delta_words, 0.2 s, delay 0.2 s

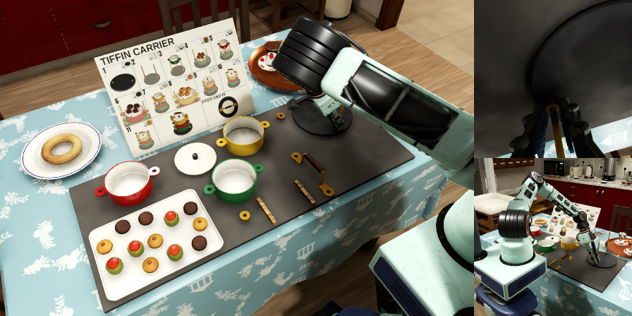R 285 777 803, 46 86 20, -39 -1 92, 18. Base. Camera 829, -2 76 65, 100 2 0

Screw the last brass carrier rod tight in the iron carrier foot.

R down 1 away 1 cw 14 close 18 B500500500
